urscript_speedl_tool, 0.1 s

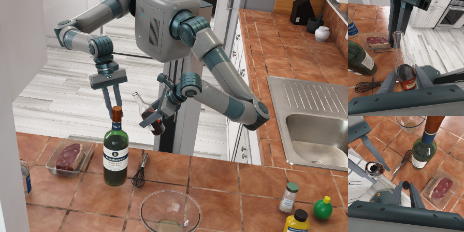R -134 817 1241, 26 93 -24, -90 14 -42, 24. L -24 832 1259, -57 77 29, 16 -24 96, 56. Camera 1005, 6 54 84, 99 -10 0

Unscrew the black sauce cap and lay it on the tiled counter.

speedl(in_tool([-0.030, 0.044, 0.223, -0.24, -0.02, -0.12]), a=5) # right
rq_move(227) # right
speedl(in_tool([-0.015, -0.128, -0.071, 0.07, 0.37, -0.60]), a=5) # left
rq_move(163) # left
